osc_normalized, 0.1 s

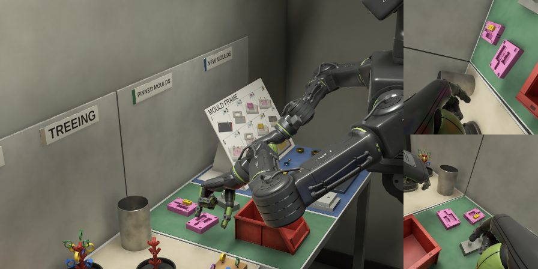R 401 -75 128, 5 35 -93, 98 15 11, 35, tips 15 12 125, 15 82 126, 6 43 74, -10 40 66, -21 39 59. L 485 169 102, 21 45 -87, -91 40 -1, 50, tips 15 -2 125, 15 -91 125, 7 -44 74, -10 -40 66, -22 -39 59. Base. Camera 125 1388 847, 27 -89 -37, -96 -28 -4

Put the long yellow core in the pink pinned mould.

[-0.045, -0.014, -0.094, 0.004, 0.040, -0.088, 0.28, 0.000, 0.000, 0.000, 0.000, 0.000, 0.000, 0.000, 0.000, 0.000, 0.000, 0.000, 0.000, 0.000, 0.000, 0.000, 0.000, 0.000, 0.000, 0.000, 0.000, 0.000, -0.05, 0.000, 0.000, 0.000, 0.000, 0.000, 0.000, 0.000, 0.000, 0.000, 0.000, 0.000, 0.000, 0.000, 0.000, 0.000, 0.000, 0.000, 0.000]
